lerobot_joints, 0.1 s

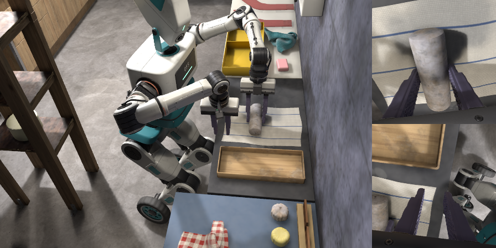R joints 143 54 -121 107 -51 90 124, 388 -238 952, -3 14 -99, -98 -22 0, 34. L joints 116 5 -102 75 121 -71 -11, 480 -95 909, 6 -29 -95, 98 22 0, 49. Torso joints 196. Base. Camera 735 -1138 1915, -35 64 -69, 91 40 -10
{"right_j1.pos": 143.0, "right_j2.pos": 53.5, "right_j3.pos": -121.3, "right_j4.pos": 107.2, "right_j5.pos": -51.5, "right_j6.pos": 89.9, "right_j7.pos": 124.3, "right_grip.pos": 27, "left_j1.pos": 116.4, "left_j2.pos": 5.1, "left_j3.pos": -101.8, "left_j4.pos": 75.2, "left_j5.pos": 121.2, "left_j6.pos": -71.4, "left_j7.pos": -11.1, "left_grip.pos": 38, "t1.pos": 196.0, "forward.pos": 0.0, "left.pos": 0.0, "turn_left.pos": 0.0}

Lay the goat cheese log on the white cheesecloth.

{"right_j1.pos": 143.0, "right_j2.pos": 53.5, "right_j3.pos": -121.3, "right_j4.pos": 107.2, "right_j5.pos": -51.5, "right_j6.pos": 89.9, "right_j7.pos": 124.3, "right_grip.pos": 27, "left_j1.pos": 115.9, "left_j2.pos": 5.2, "left_j3.pos": -102.0, "left_j4.pos": 76.1, "left_j5.pos": 120.5, "left_j6.pos": -70.7, "left_j7.pos": -10.5, "left_grip.pos": 50, "t1.pos": 196.2, "forward.pos": -0.1, "left.pos": 0.0, "turn_left.pos": 0.0}
